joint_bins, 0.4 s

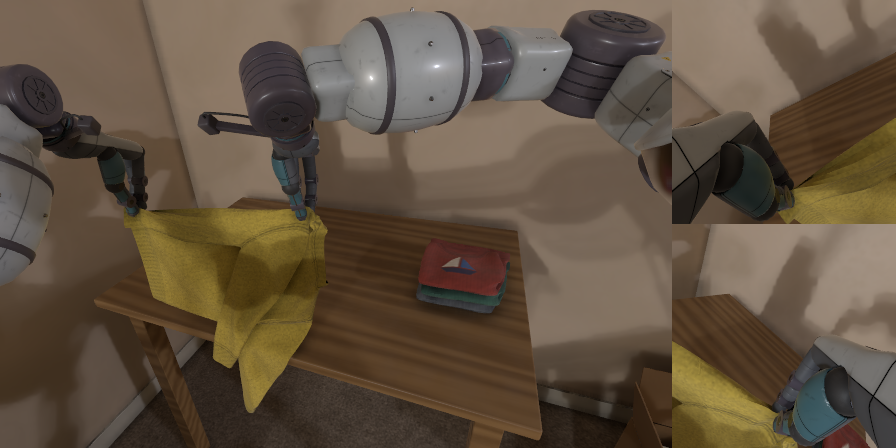R joints 148 10 -92 100 73 -104 109, 713 149 281, 5 -2 -100, 91 -40 6, 0, tips 19 45 154, 29 62 155, 6 63 154. L joints 103 52 -27 85 72 -90 -7, 848 449 283, 5 -1 -100, -91 41 -5, 0, tips 19 -46 154, 26 -62 154, 6 -62 154. Torso joints 260. Base. Camera 139 238 551, 85 -23 -48, -29 -96 -5

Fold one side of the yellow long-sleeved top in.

127 133 126 126 130 133 124 0 128 128 128 128 128 128 128 128 128 132 121 124 122 125 128 127 0 128 128 128 128 128 128 128 128 128 129 128 128 128
